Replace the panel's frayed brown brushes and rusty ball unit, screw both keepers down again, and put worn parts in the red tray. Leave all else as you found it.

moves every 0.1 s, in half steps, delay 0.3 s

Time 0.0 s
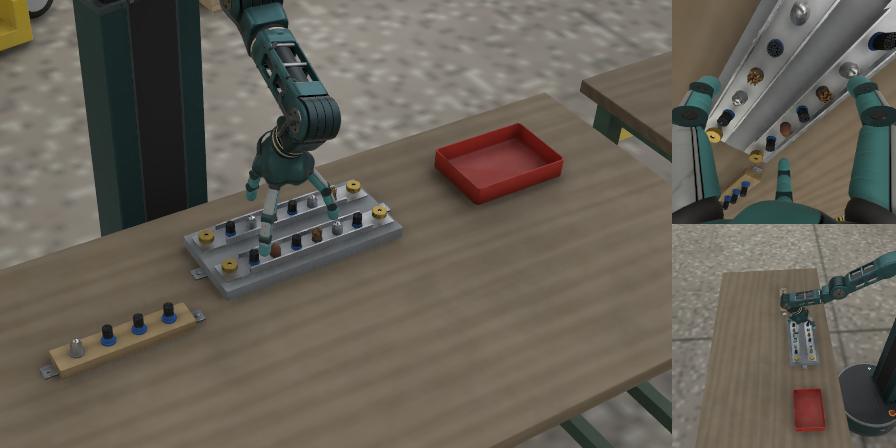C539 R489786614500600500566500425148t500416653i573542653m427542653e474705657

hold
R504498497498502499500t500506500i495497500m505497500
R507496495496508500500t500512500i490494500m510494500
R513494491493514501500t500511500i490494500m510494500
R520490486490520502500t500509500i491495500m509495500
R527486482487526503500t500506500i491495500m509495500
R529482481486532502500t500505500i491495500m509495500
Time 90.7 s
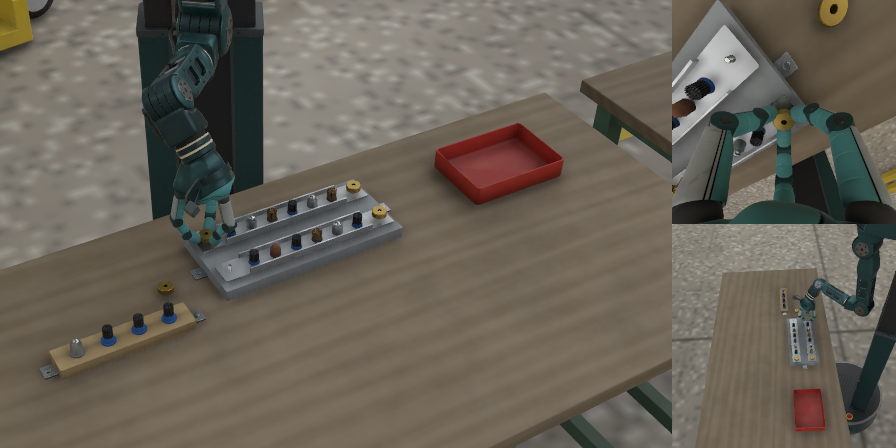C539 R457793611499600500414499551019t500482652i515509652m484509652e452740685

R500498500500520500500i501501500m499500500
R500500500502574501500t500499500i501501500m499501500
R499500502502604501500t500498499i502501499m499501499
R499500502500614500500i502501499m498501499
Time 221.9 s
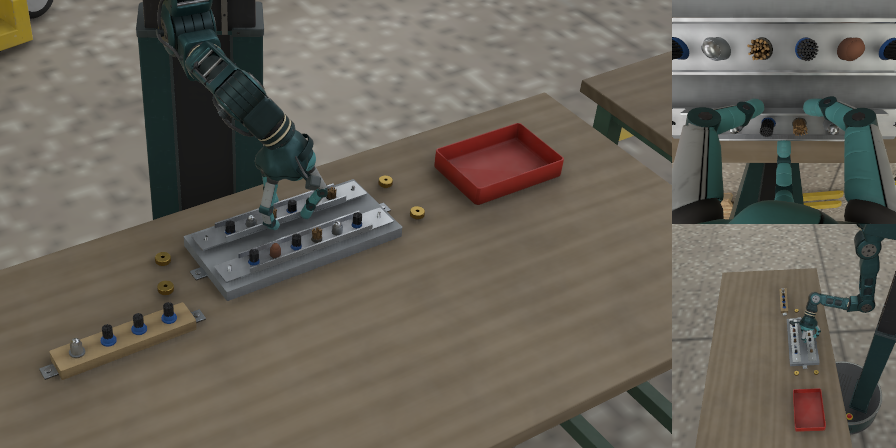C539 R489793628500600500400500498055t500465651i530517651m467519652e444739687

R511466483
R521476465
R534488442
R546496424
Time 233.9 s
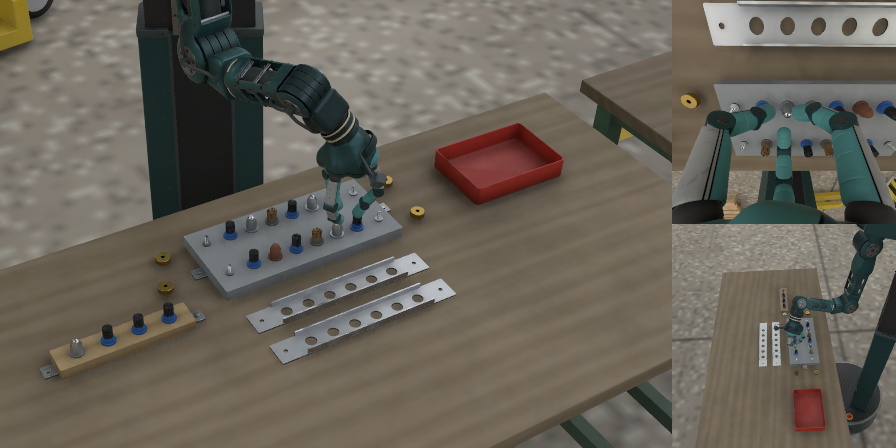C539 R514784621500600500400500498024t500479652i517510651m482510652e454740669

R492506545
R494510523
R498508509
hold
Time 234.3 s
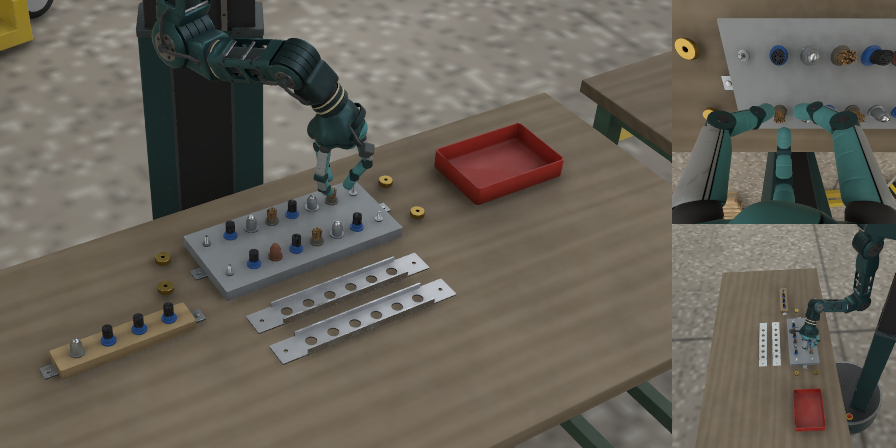C539 R510784640500600500400500498027t500478653i519511653m482511652e442740680

hold
hold
R500512500
R500522500
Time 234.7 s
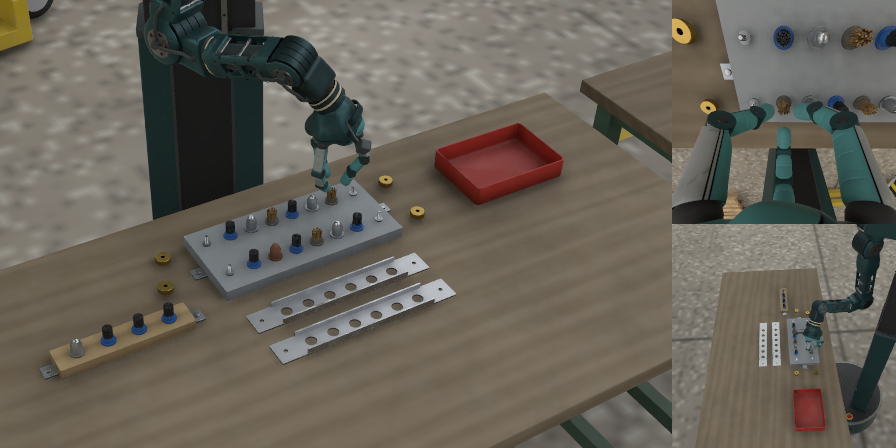C539 R509786643500600500400500498027t500478653i519511653m482511652e440740682

R500530503
R502532501
R500526500
R500516500
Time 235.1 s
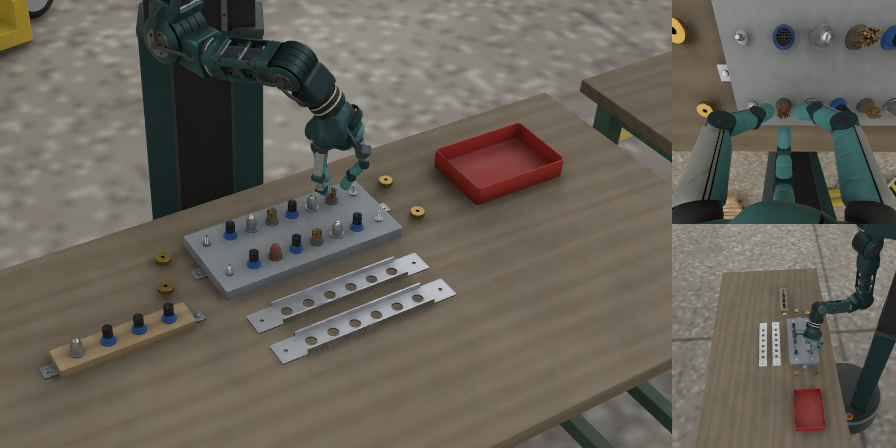C539 R509789643500600500400500498027t500478653i519511653m482511652e440740682

R500508500
hold
hold
Rt500504500i497498500m502499500
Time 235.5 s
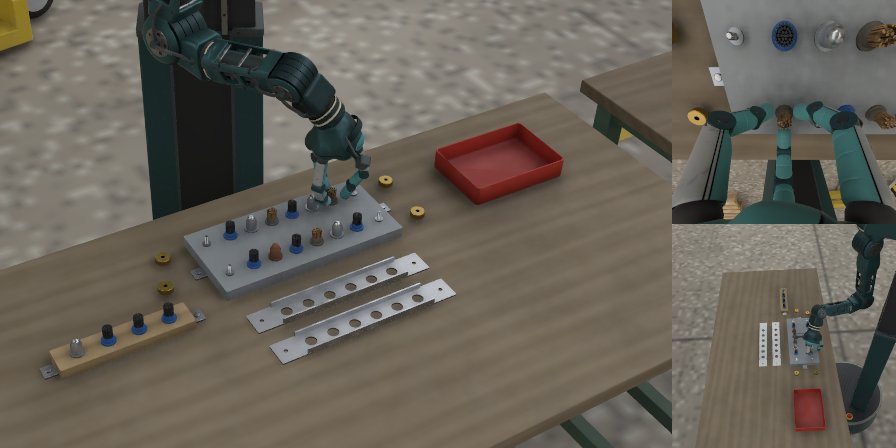C539 R509794643500600500400500498027t500478653i519511653m482511652e439740682

Rt500506500i495497500m504498500
Rt500506500
Rt500506500i495497500m504498500
Rt500506500i495497500m504497500
Ri495497500m504498500
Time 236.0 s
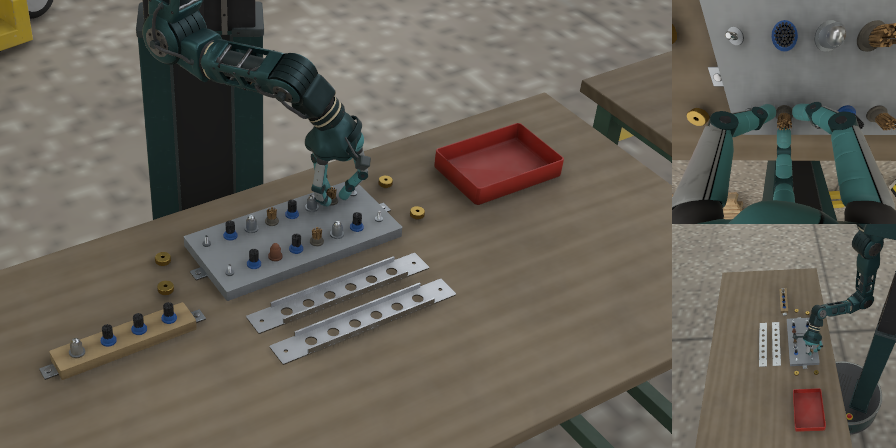C539 R509794643500600500400500498022t500481653i517510653m483510652e439740682

Rt500501499i499500499m505497500
Rt500505497i495497497m504498498
Rt500509495i490494494m508496495
Rt500509496
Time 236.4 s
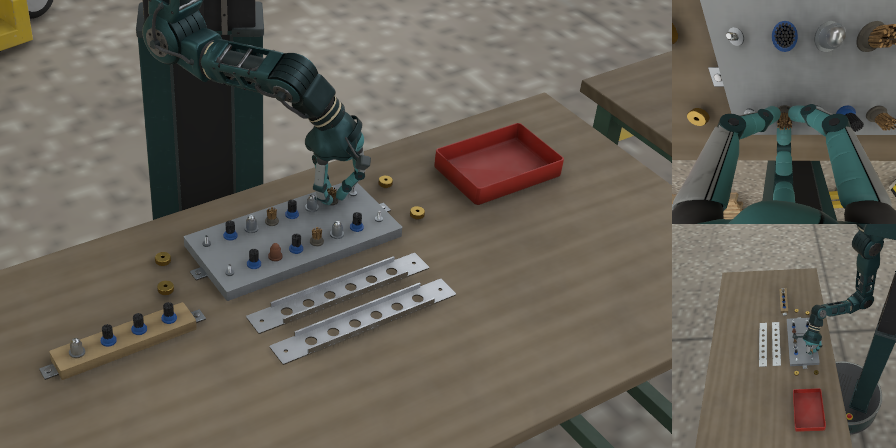C539 R509794643500600500400500497013t500486654i513508654m487508653e439740682

hold
hold
hold
hold
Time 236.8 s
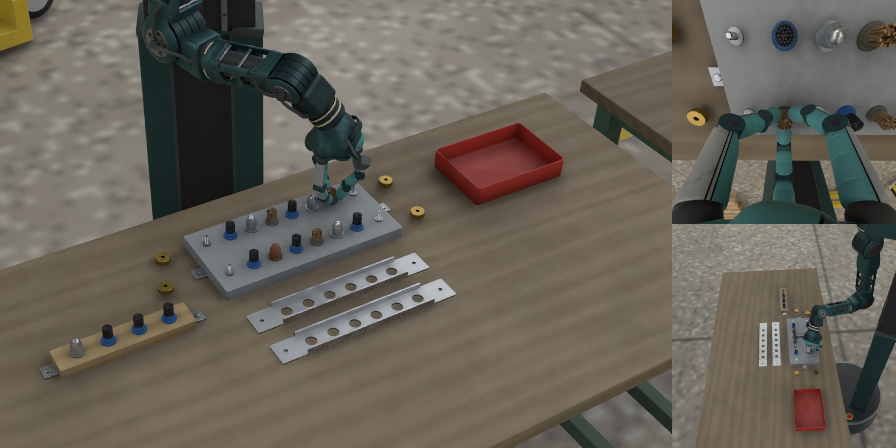C539 R509794643500600500400500497011t500487653i512507653m487507652e439740682

R500492500
R500482500
R500466500
R500454500
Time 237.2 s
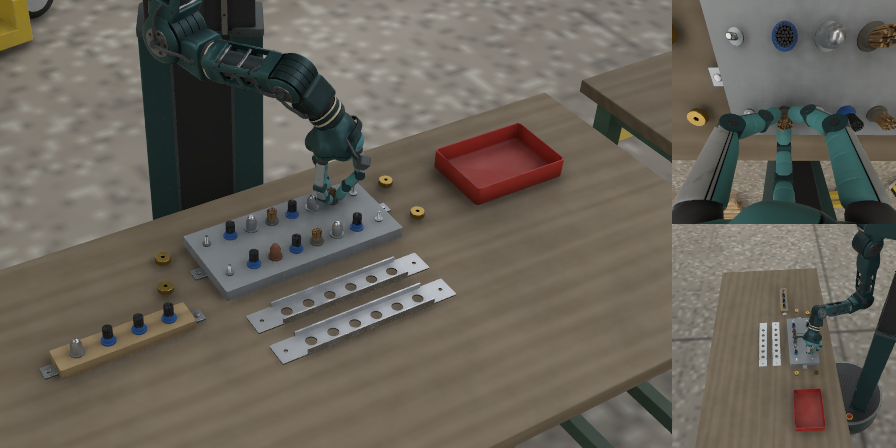C539 R509794643500600500400500497011t500487653i512507653m487507652e439740682

R507452503500496500500
R520458511500492500500
R546472522500488500500
R572484532500482500500
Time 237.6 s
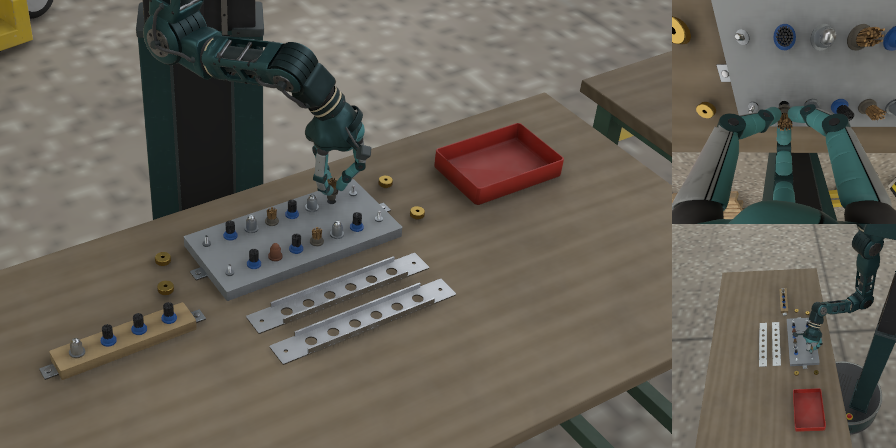C539 R509787643500600500400500497011t500487653i512507653m487507652e440740682

R588494543502476501500
R597498548502472501500
R599500549500472500500t500508496i489493494m509495495
R599500549501470498500t500509496i488493493m511494494
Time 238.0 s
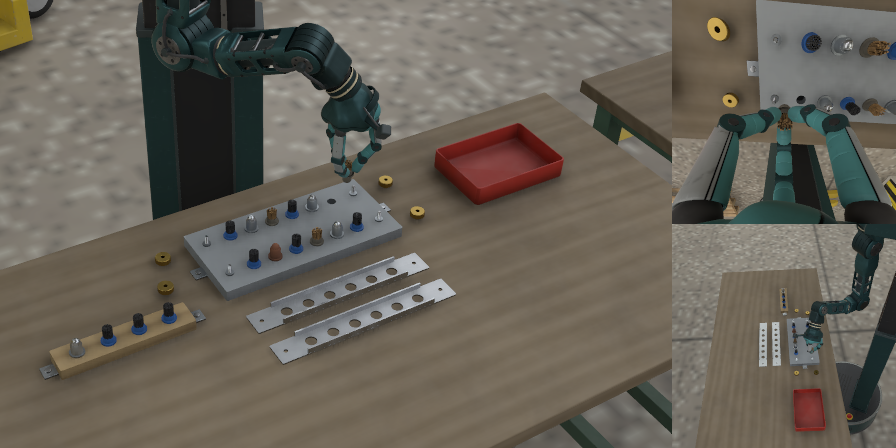C539 R518781647500600500401500489011t500487653i512507653m487507652e445740677

R597500548501468498500t500510496
R599498547501468498500
R599498547501470498500i488493493
R597500548501472498500
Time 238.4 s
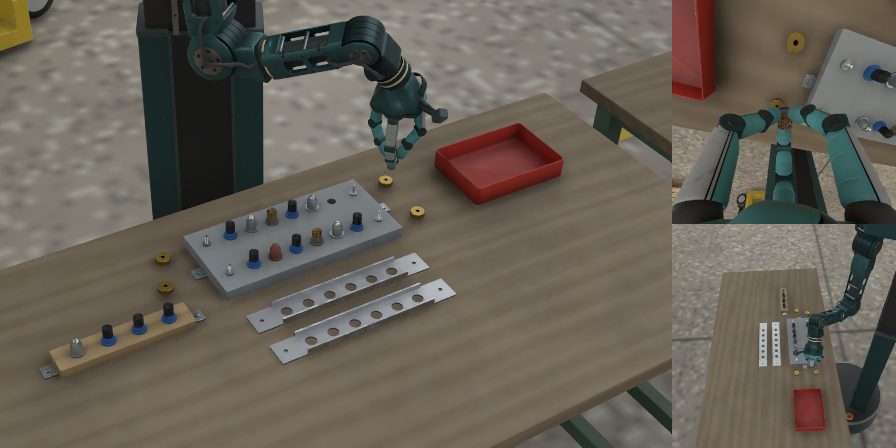C539 R539781657499600500405499468011t500487653i512507653m488507652e461740671

R588502543500476497500
R575502538500482497500
R551506526501488498500
R530510514501492498500
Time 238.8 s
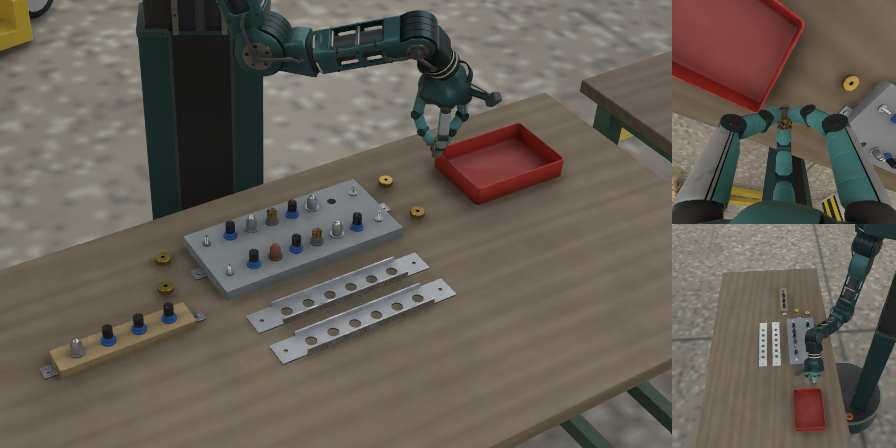C539 R559781667499600500414499448011t500488653i512507653m488507652e481735669

R513508506
Rt500507497i491495496m508496496
Rm508496496
Rm508496496
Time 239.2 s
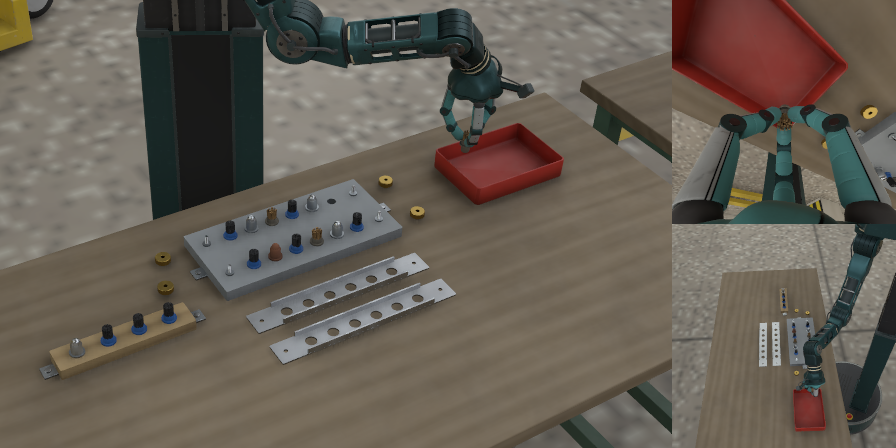C539 R572782673500600500420500440011t500488653i512507653m488507652e492729670

R498502499i491494495m508496496
R497516497
R494532495
R493544497
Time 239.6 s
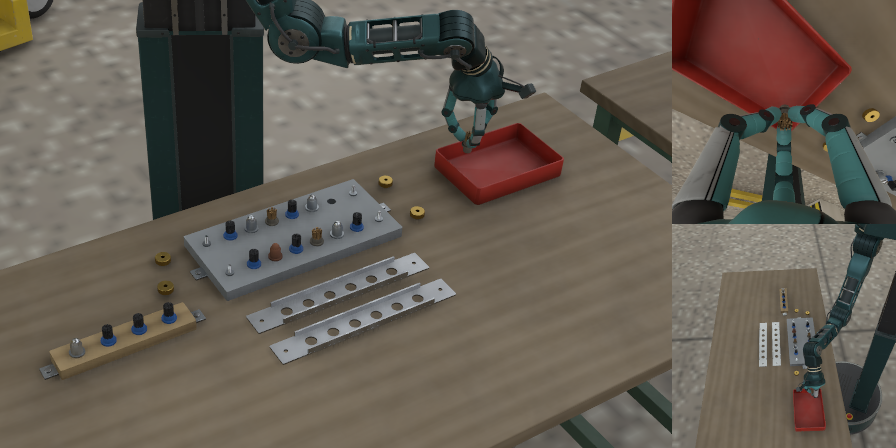C539 R572783674500600500421500439011t500487653i513507653m488507652e492729670

R497548497
R498540499
R500524500t500505497i493496496m506497497
R500512500t500502499i498499499m502499499
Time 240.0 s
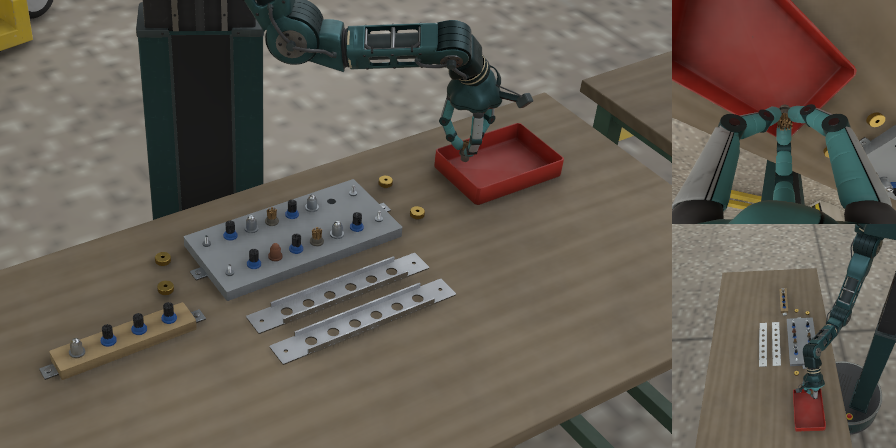C539 R571788673500600500420500439011t500487653i512507653m487507652e491730670

Rt500499500i501500500m499500500
Rt500499500i501501500m499501500
Rt500498500i502501500m498501500
Rt500498500i502501500m498501500
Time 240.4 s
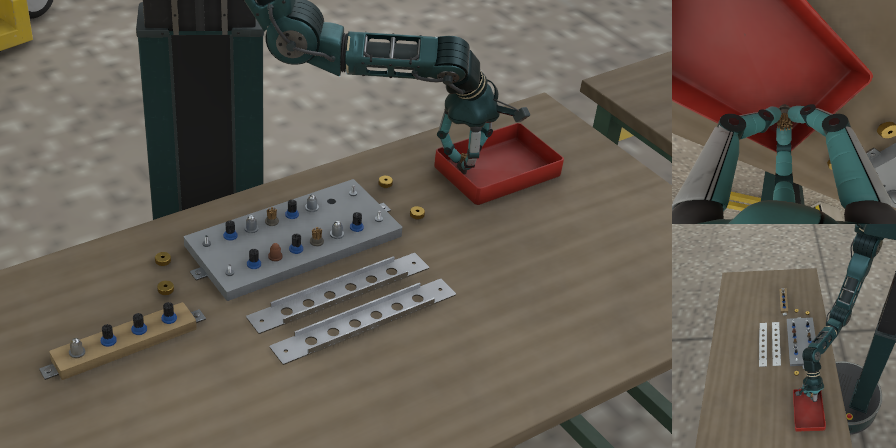C539 R571794673500600500420500439012t500487653i513507653m487507652e492730669

Rt500493500i505503500m495503500
Ri504502500
Rt500496499m498501500
hold
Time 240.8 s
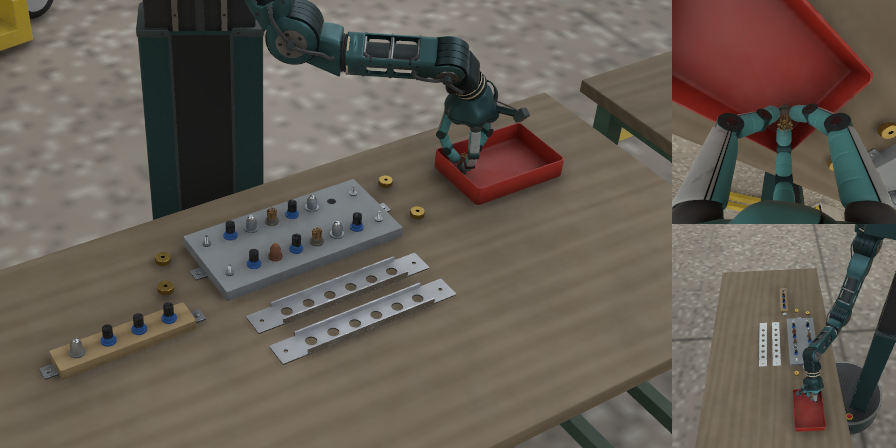C539 R571795673500600500420500439016t500485653i515508653m485509652e492730669

hold
hold
R500484500t500499500m499501500
R498468499500502500500
R488456490500506500500
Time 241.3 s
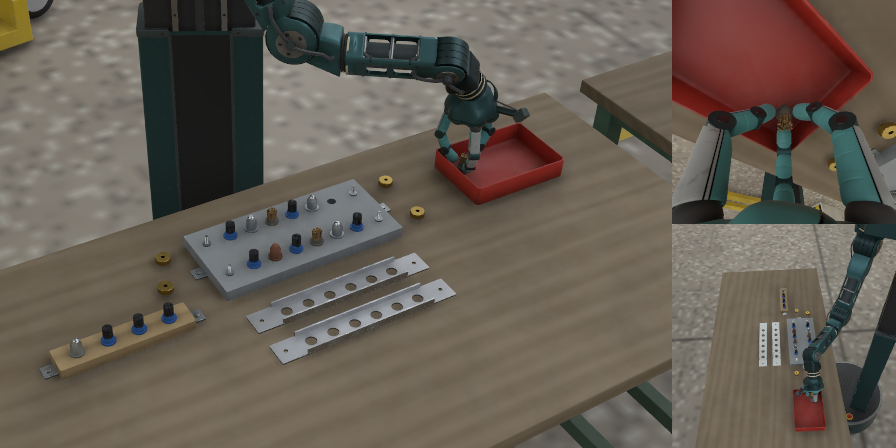C539 R571795673500600500420500439025t500479652i518511653m482510652e492730669

R475454480500508500500
R455466461500512500500
R436482446502516501500
R424494435500518503500
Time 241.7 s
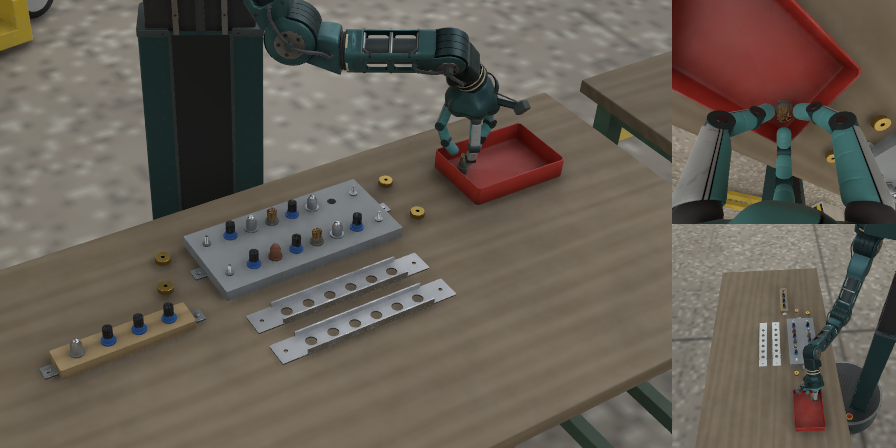C539 R570789672500600500419500441027t500478652i518511653m481511652e490731669

R422498431499520502500
R420502430499522502500
R419502432500522500500
R419502432500522500500
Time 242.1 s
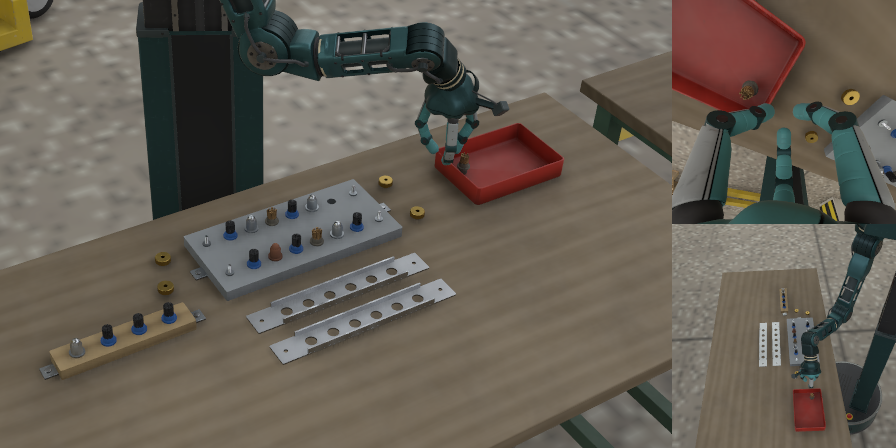C539 R558784662500600501414501450027t500478652i518511653m481511652e479735667

R420500430499524502500
R420500430499524502500
R420500430499524502500
R419502432499522502500
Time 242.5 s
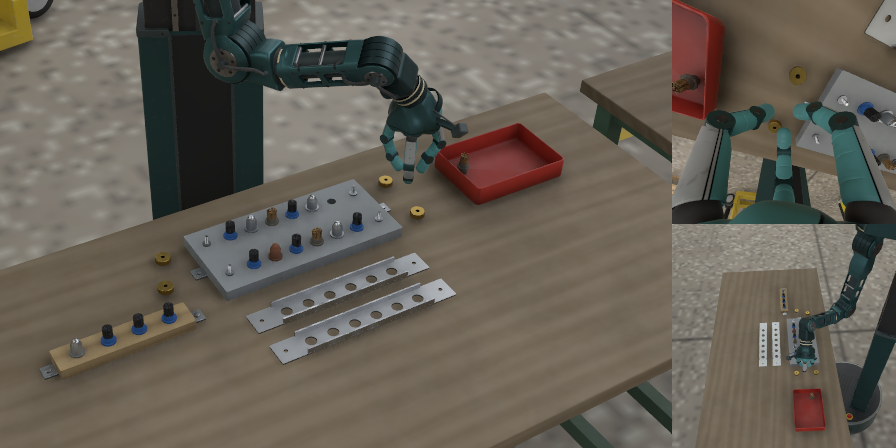C539 R541784647501600501407501464027t500478652i518511653m481511652e465739667

R420500430499520502500
R422500431499520502500
R425500434499518502500
R431502442499516502500
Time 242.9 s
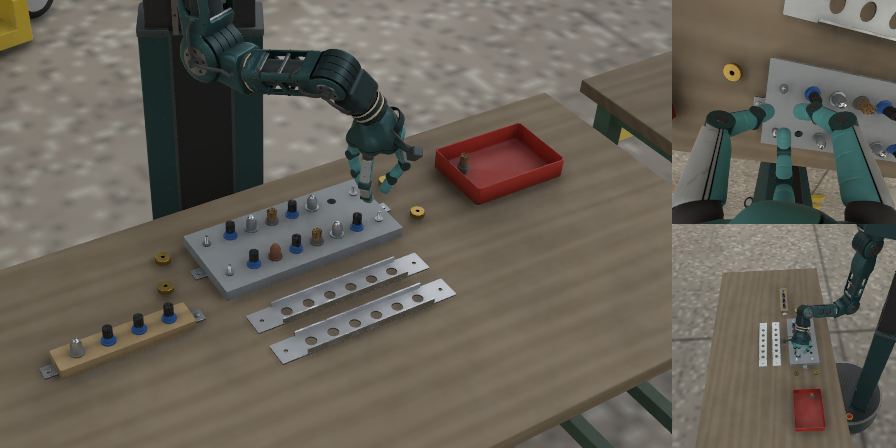C539 R524784633501600501402501481027t500478652i518511653m481511652e456740669

R445502453499512502500
R466506469
R483510483499502502500
R493508492
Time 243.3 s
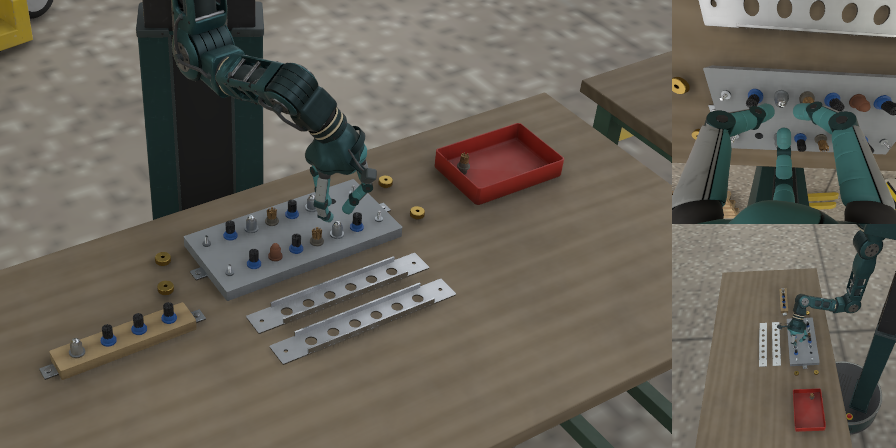C539 R508784619501600500400501494027t500478652i518511653m481511652e453741670

R498504499500502500500
R500500500
hold
R500500500
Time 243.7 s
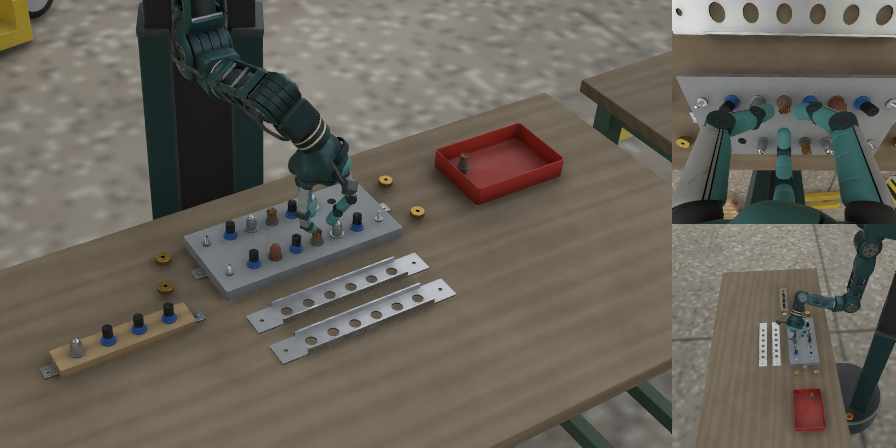C539 R503786615500600500400500497027t500478652i518511653m481511652e452740670

R500510500
R500522500
R500530500
R501530498
